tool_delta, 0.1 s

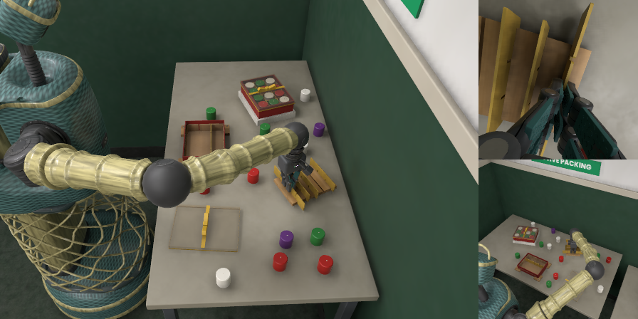R 187 1060 937, 1 100 0, -90 1 -44, 2. Base. Camera 1098, 1 71 71, 100 -1 0

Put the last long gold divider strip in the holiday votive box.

R500500498500500500498 B500500500
